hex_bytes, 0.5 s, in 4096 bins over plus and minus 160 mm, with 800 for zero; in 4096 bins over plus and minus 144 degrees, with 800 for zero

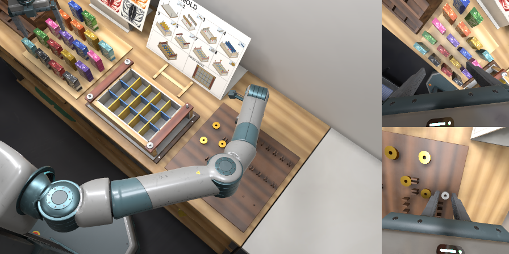R 224 1356 605, 0 100 0, 64 0 77, 38. L -557 1156 923, 0 100 -1, 98 0 21, 128. Camera 1379, 0 91 41, 100 0 0

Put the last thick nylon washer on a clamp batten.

83F7DE762802800800FFF8007FF800800800800000
